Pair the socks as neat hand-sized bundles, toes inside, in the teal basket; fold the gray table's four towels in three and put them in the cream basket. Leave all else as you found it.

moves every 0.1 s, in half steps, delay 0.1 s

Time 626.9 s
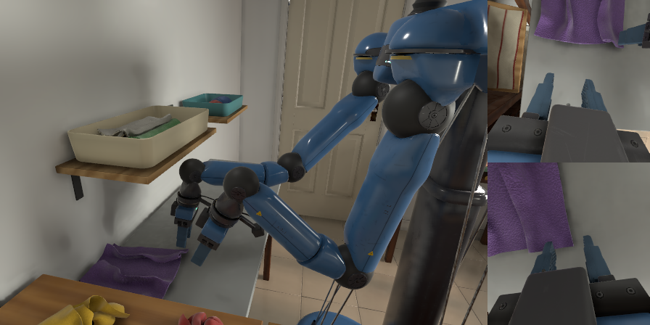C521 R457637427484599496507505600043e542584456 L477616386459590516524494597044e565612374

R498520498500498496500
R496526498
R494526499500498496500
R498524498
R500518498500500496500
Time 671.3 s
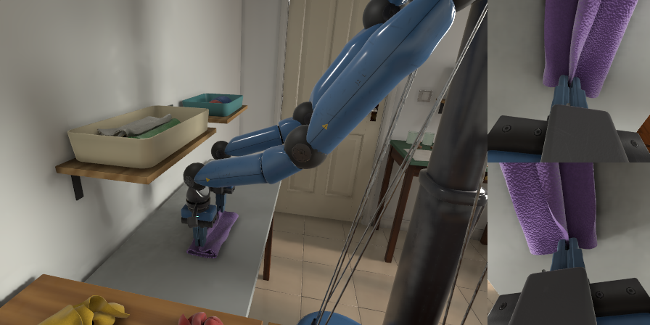C521 R483639479499600495402500522004e556547480 L472637426501600505598501478005e539549392

L514490496
L516490496
L516490496
L518492496
L516494496
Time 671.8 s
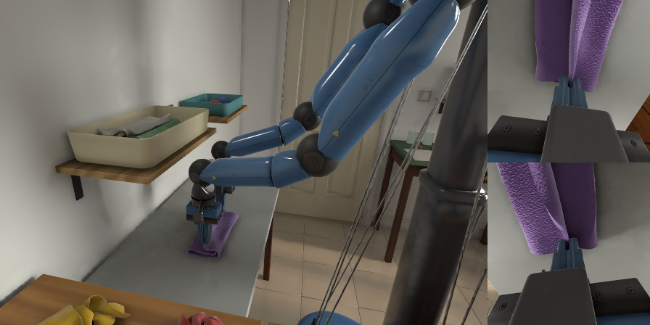C521 R483639479499600495402500522004e556547480 L476635426501600505598501478005e545552390

L514496496
L508496497
hold
hold
hold
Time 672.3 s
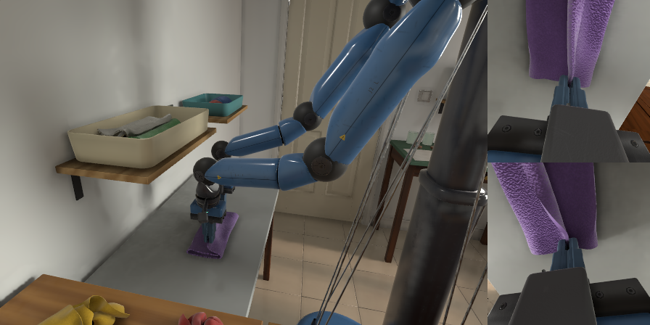C521 R483639479499600495402500522004e556547480 L478634425501600506598501478005e547553389

L496502500
L492504501
L488506501
R500502500 L486510504
L486512504
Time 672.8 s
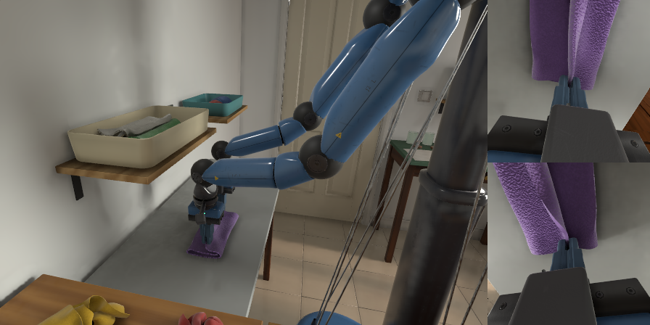C521 R483639479499600495402500522004e556547480 L475636426501600505598500478005e544551390

L488512503
L490512501
R500500500 L490512501
L492510501
L496508500
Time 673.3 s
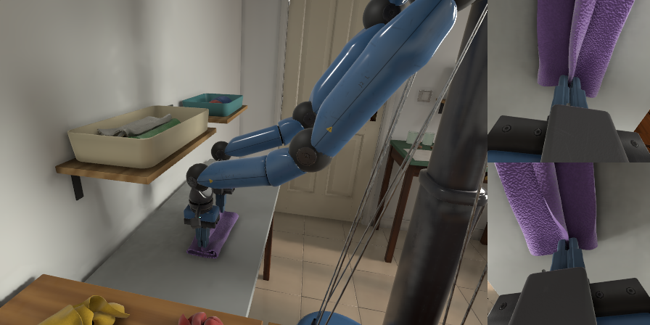C521 R483640479499600495402500522004e556547480 L473639426501600505598500478005e539549392

hold
hold
hold
R498500502500500500505 L498500500500500500504
R496500502500500502513 L496500502500500500512
R492500501 L492500503500500502500
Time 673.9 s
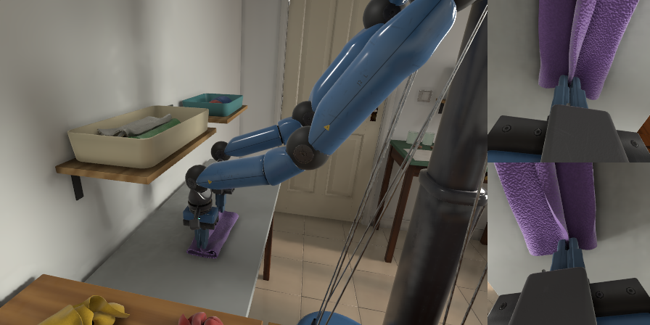C521 R482640479498600495402499522004e555547480 L472640427500600506598501478010e538548393

R492502501500500504522 L490502501500500504521
R490500503 L488500501500500504500
R488500503500500504500 L488498503500500504500
R484498502501500506500 L486498504500500504500
R484500504502500504500 L484500504500500504500
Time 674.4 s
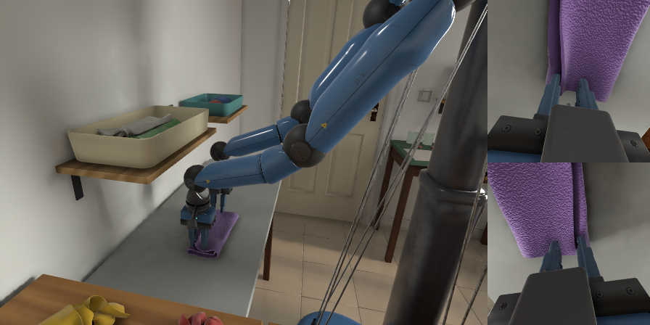C521 R479640480494600496403495522026e554546480 L468640427497600506597505478026e536546394

R482500504503500506500 L480500504501500506500
R482498504501500506500 L480500504503500506500
R484500504501500506500 L482498504503500508500
R486498502501500508500 L486498502501500508500
R492492501503500508500 L490494501501500508500
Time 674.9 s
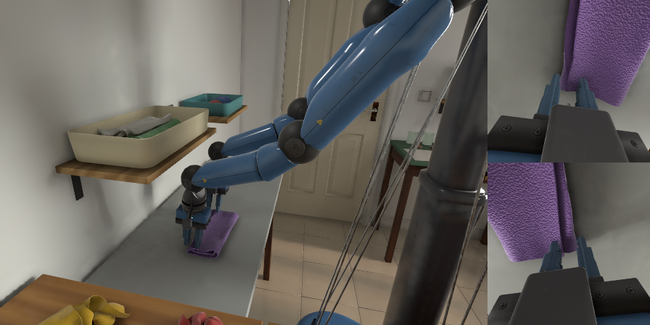C521 R474640481489599497403490522026e552544480 L464640428491599507597510478026e534545394

R496484500503500508503 L494486503503500508500
R498482500501500508500 L498482502503500506500
R500484500 L498482500501500506500
R500490500500500502500
L500498500
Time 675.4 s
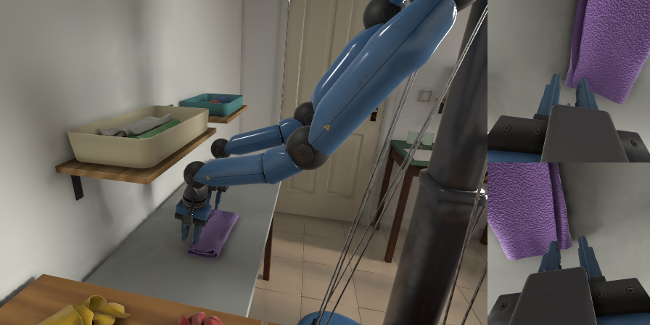C521 R474636481484599498404484522029e557548480 L463636429486599509596516478026e538548393

hold
hold
hold
hold
R502498500498508500500 L502498500502492500504
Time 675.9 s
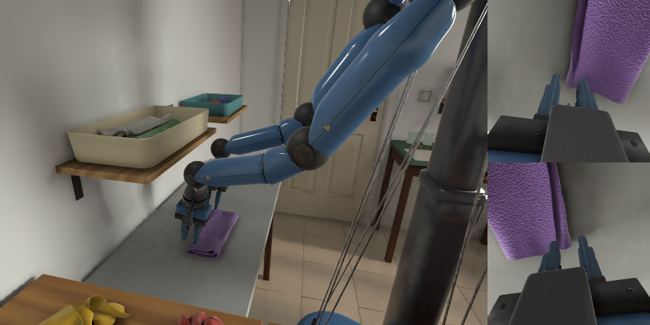C521 R473636481484599498404484522029e557548480 L463636429486599509596516478026e538548393

R502498500496516500504 L502498500504486498507
R504498500496520500500 L504498500504480498500
R506498499494522501506 L504498498506476497509
R508498499494524499500 L506498497506476497500
R508496499494528499503 L508494497506474497500
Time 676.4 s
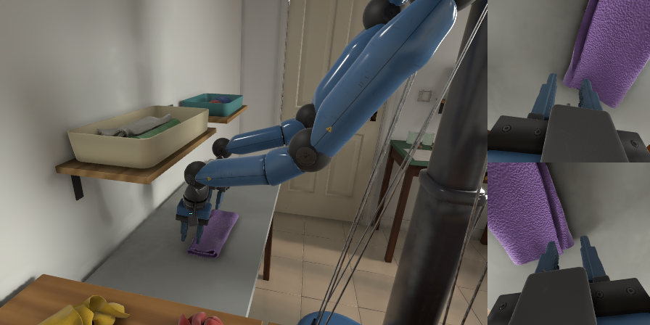C521 R475635481483599497411486543038e559549480 L464636428486598510599514500035e540549392

R508496499492530501500 L510496497506470497500
R510496499492530501500 L508496497508470497505
R512496499492530499500 L508496497508470497500
R510496499492530499505 L510496497505470495500
R510496499494530501500 L510496497505470495500
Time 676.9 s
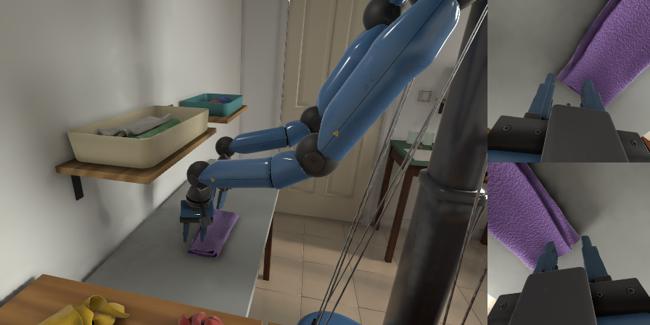C521 R477635480482598494427490568043e563551480 L466635427486598512595510530040e543551390

R508496499494530501500 L508496497508470497504
R508498499492528499500 L508498497508472497500
R510500499492526499503 L508498499506472497500
R508498499492528499500 L506498499505472495500
R508498499492530497500 L508500497507470493504
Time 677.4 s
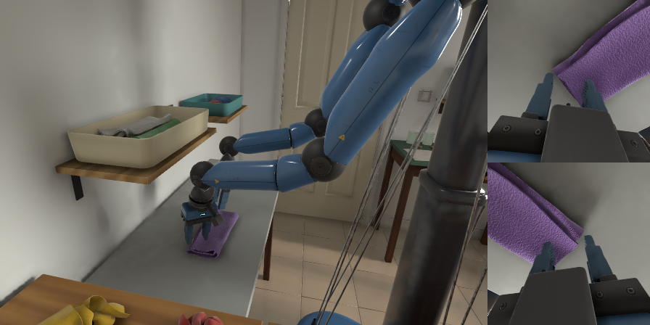C521 R480634480481598492449497586046e567553480 L468634427486598515583504555048e546553388

R510498499492532497500 L510500497507468493500
R510500499492532497504 L510500497507468493500
R512500499492534497500 L510498497507468493500
R510498499490534497500 L510498497507466493503
R510498499490532497500 L510498497507466493500
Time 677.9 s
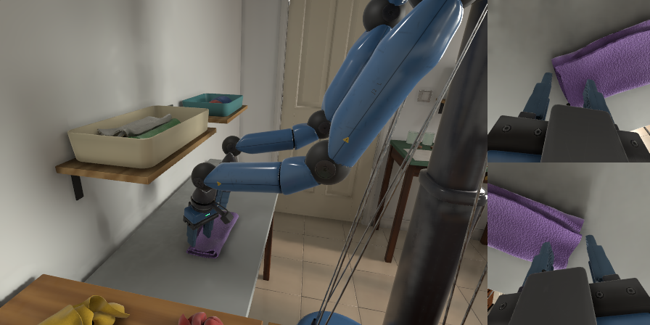C521 R482634480481598490476505597050e570554480 L470634426487598517564495577051e549554386

R510500499492532497503 L510498497507468495500
R510500497492532497500 L510500497505470495500
R510498497492530499500 L508500499505470493503
R508498499492526499500 L506500499505472493500
R508500499494524499503 L506498497505476495500
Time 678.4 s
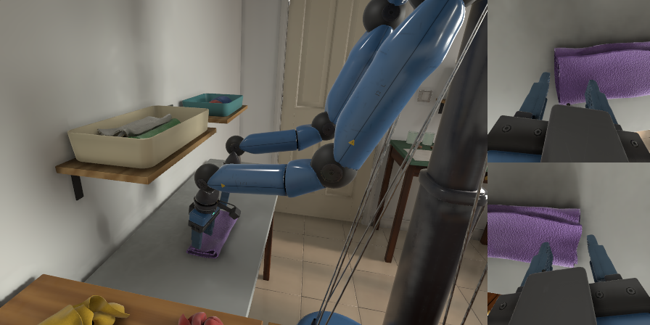C521 R485634479480597488507514599056e574556481 L473634425487597519536486592054e551555385

R506500499496520498500 L506498497506480497500
R506500499496516498500 L506500497504484498504
R504498500496512498500 L504500500502490498500
L502500500502494498500
R500500500498502500500
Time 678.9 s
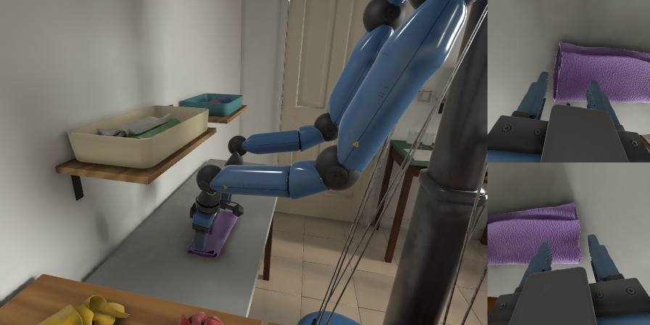C521 R486634479479597487518517597056e575556481 L474634425487597521525483595058e553556384

R500500500500502500503
hold
hold
hold
R500498500500500500503
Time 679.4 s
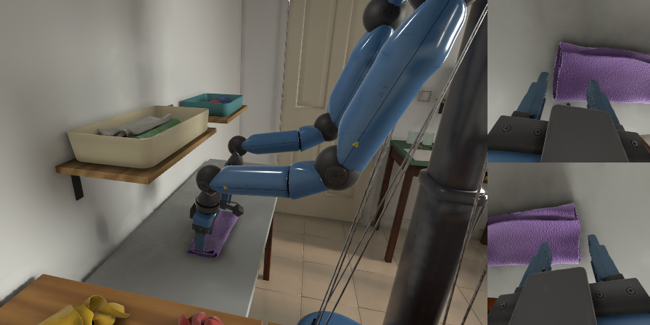C521 R486634479479597487519517597059e575556481 L474634425487597521525483595058e553556384

hold
hold
R500500500
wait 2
R500508496500500498500 L500508502500500498500
R499520494497500494500 L500518502499500494500
R499528494497500492500 L498526502499500494500
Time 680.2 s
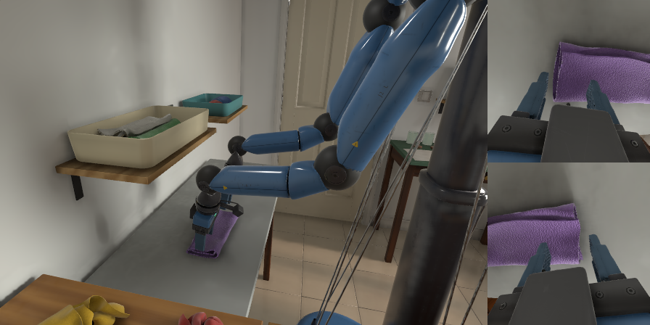C521 R486636478481597487519517597059e573555481 L474636425489597520525483595058e551555385

R499532494499500494500 L498532500497500494500
R498530496500498496500 L500530500497500494500
R500526498500500496500 L502526500
R500518500 L500520500500500498500
R504514500500500498500 L502514500
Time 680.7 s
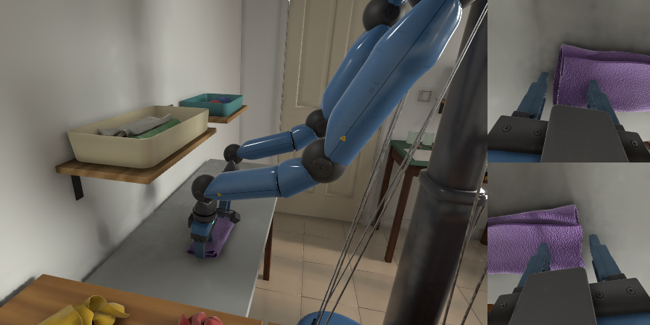C521 R485644478485598486520517596059e567553481 L474644425494598519524483596058e545552387

hold
hold
L502504500
hold
R500502500498500500491 L502504502502500500492
R500502496
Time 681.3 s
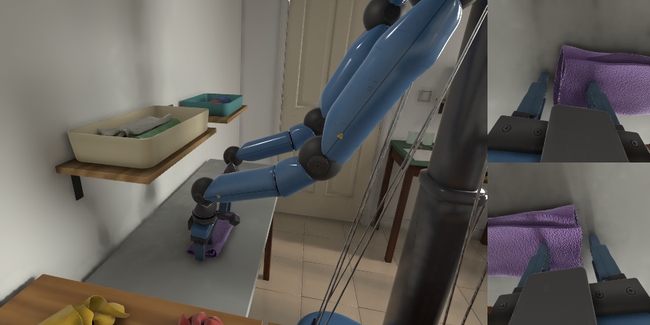C521 R486644478486598485520518596059e566552481 L473644426493598519524483596059e544552388

R499502494496500500483 L503504506504500498483
R497502490494498501500 L503504510506500497500
R497500494494498501490 L503502510506500499490
R497500494496500502490 L503502508506500499500
R500502496 L502502504
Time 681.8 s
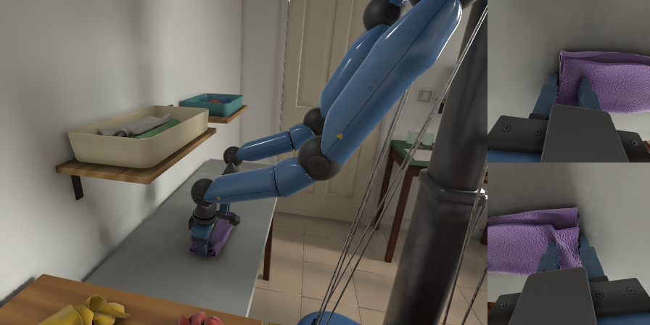C521 R485644476485597481519522596032e566552481 L474644427495597524524478595033e544552388

R500500496498500500500
R500500498
hold
hold
R498502498496500500490 L500500502504500500490
R498500498492498503490 L500500504510502497490
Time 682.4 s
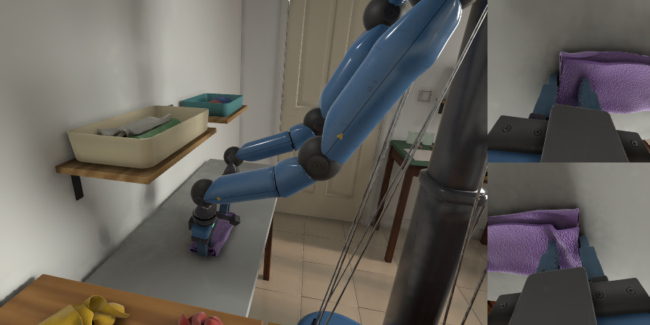C521 R485644475485597479519524595032e566552482 L474644428495597525524477594033e544552387

R498500496490498503490 L503502506512502497490
R497502494488500503500 L501502506512500499500
R497502492486500504500 L501502508514500498500
R499500494486498502490 L501502508514502496490
R499500494488498501490 L501502508512502497490
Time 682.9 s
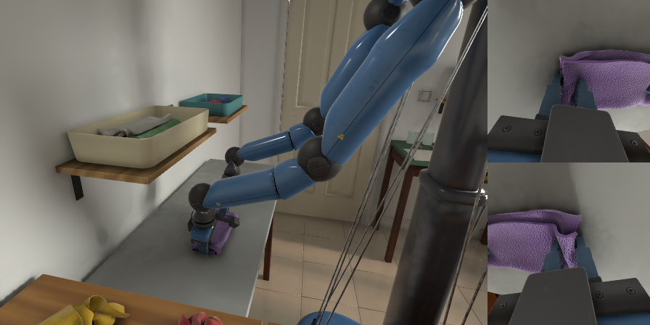C521 R485644474482594470517533593016e565552483 L474644429497594535524466591017e542552386

R500502496492498503492 L502502504508500497492
R500502498494500501492 L502500502506500499493
R500502498498500500492 L500502500502502500494
L500502500500500500494
R500502500502500500495 L500502502500500500494
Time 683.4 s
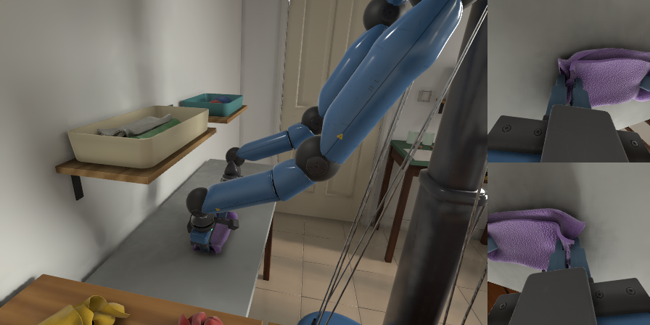C521 R485644473481591464516539591009e565552484 L475644430499591540524461589012e542551385

R500502500500500500495
hold
L500502500500500500494
R500504502 L500502500500500500494
L500502500498500498494
hold
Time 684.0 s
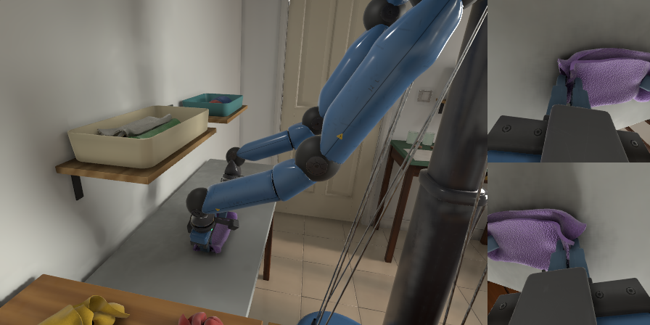C521 R485644473481591463516540590008e565552484 L475644430499591541525461589011e541551385

L500502500500500500500
hold
hold
R506492501502500502500 L506490499500500502500
R512480501502500504500 L514478496501500506500
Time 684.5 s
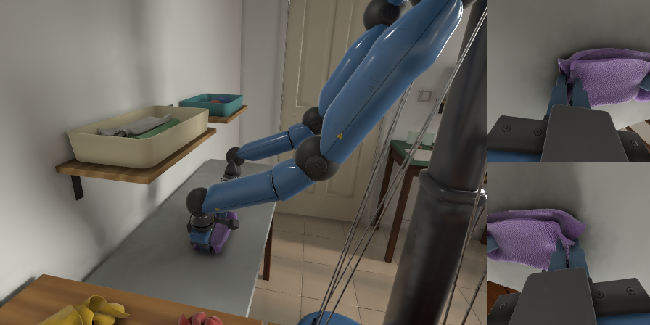C521 R485643473481591464516539591008e567553484 L475643430499591541525461589010e543552385

R518468498503500508500 L519466494501500508500
R522454495503500510500 L521454493501500508500
R522446495503500508500 L521446493501500508500
R520444496503500508500 L521444493501500510500
R519442494503500510500 L519442494501500510500
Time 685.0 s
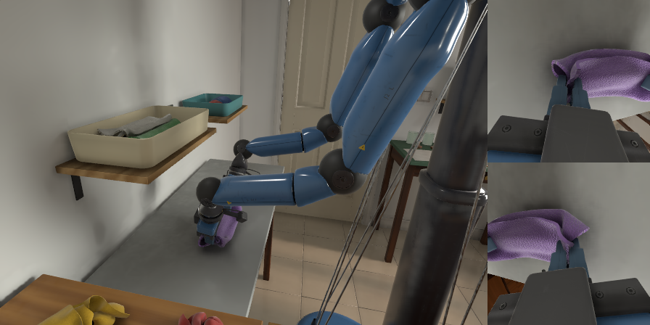C521 R490632472475591466513538592008e582558481 L480632428492591541528462588010e559558380

R517438494503500510500 L517438494501500508500
R513436494503500508500 L514434496501500508500
R511436495503500508500 L512434497501500508500
R510436497503500508500 L510436497501498508500
R506436497503500508500 L506438497501498508500
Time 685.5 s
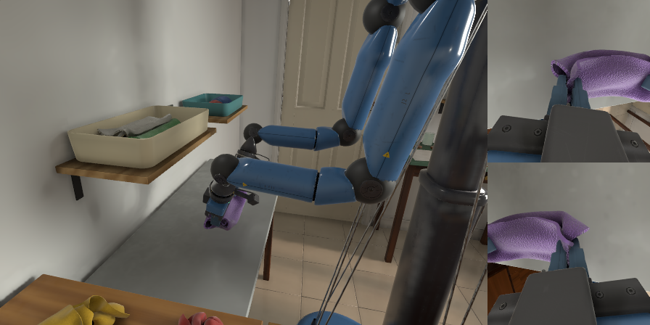C521 R494613471466589469511536593007e593560480 L484613427483589542530464588010e570560377

R504438498503500508500 L504440498501500508500
R502438498503500508500 L502438498503500508500
R502438498503500508500 L502438498503500506500
R504438498501500506500 L502438498501500506500
R504438498501498506500 L502436498501500506500
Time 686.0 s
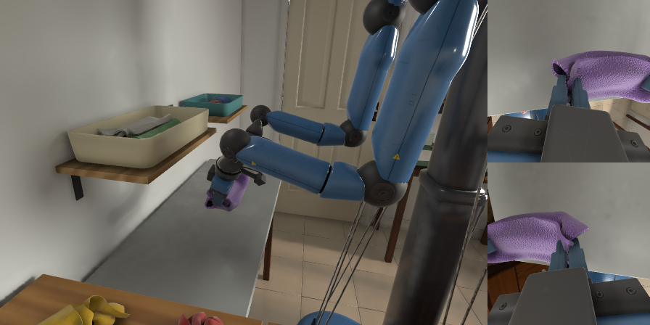C521 R495595470460587471509535593007e596561479 L485596426477587543533465588010e573561376

R502436498503498506500 L504436498501500506500
R502436498503500508500 L502436498501500508500
R500436498503500508500 L500438498501500508500
R500438498503500508500 L500438498501500508500
R500436498503500508500 L500436498503500508500
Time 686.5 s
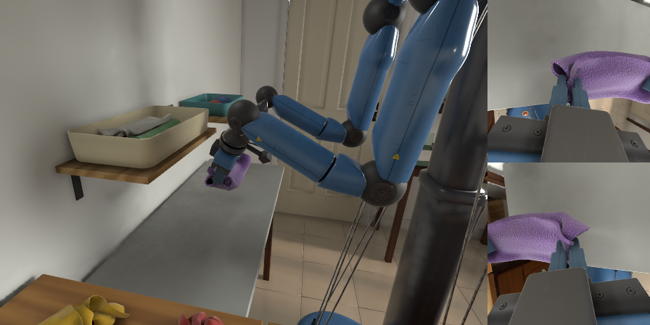C521 R495579470455585473506533594007e595561479 L485580426471585543535467588010e572561376

R500436498503500508500 L500436498503500508500
R500436498503500508500 L500436498501500508500
R500436496503500510500 L500436498501500510500
R498436496503500512500 L498436496501500512500
R496436498504500514500 L498436496502500514500
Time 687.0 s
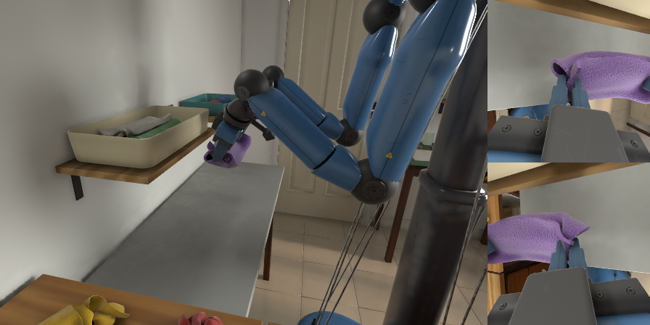C521 R495560469447581476504531595007e591560479 L485560425463581545538469587010e568560378

R496434498506500517500 L496434498504500518500
R498432496507500521500 L496432498504500520500
R498432496507500521500 L496432497503498522500
R496436497506500517500 L496436497502498520500
R494438497504500514500 L494438497504500514500
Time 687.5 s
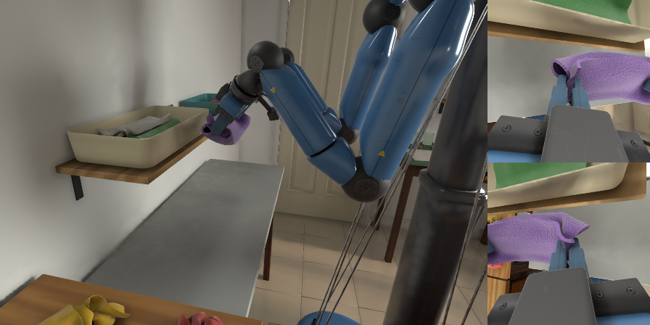C521 R494543468434573480500526596007e586559479 L484543424449573546542474587010e565559379

R484436498503500510500 L484436498503500510500
R470438500503500506500 L472438499
R460450503500500504500 L460450501500500502500
R454462504 L454462504500500502500
R450476504500500498500 L450476504500500500500
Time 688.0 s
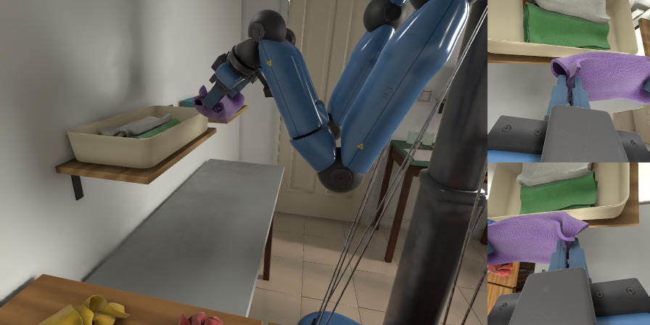C521 R487528468429568481498525597007e570554479 L477528424445568548544475586010e549555383

R446486505500500496500 L448488504499500494500
R442492505499498494500 L442492503499500492500
R438496505499498490500 L436494504497500492500
R436500506499500490500 L436498506497500490500
R436502508499500490500 L436502506499500488500
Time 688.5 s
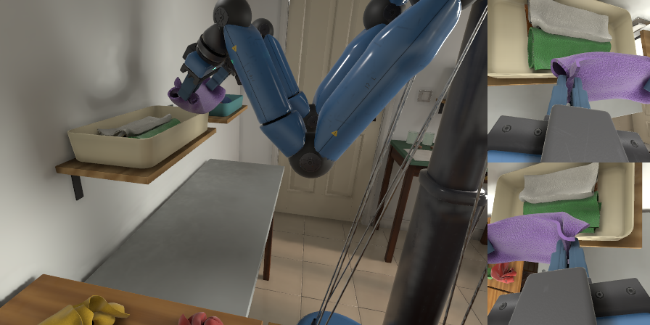C521 R469525469435573480500527596007e555546480 L459525425450573546542474587010e534547386

R434508508499500488500 L434508506499500488500
R436514508496500486500 L436514506497500488500
R446520506496500486500 L446520506496498486500
R460524505498500486500 L460526505496498486500
R474532505498502486500 L474534503496498486500
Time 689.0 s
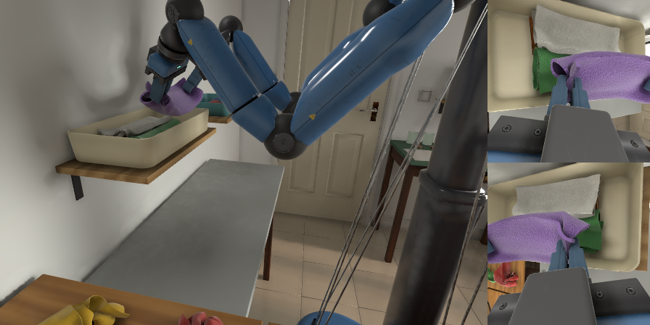C521 R454529471444580478503529596007e543537481 L444529427459580544538471588010e522538388

R486538504498502486500 L486538502494500487500
R494536501499502488500 L496534500495500489500
R498528500501502490500 L500526500497498490500
R502516500501500494500 L500514500
L500504498
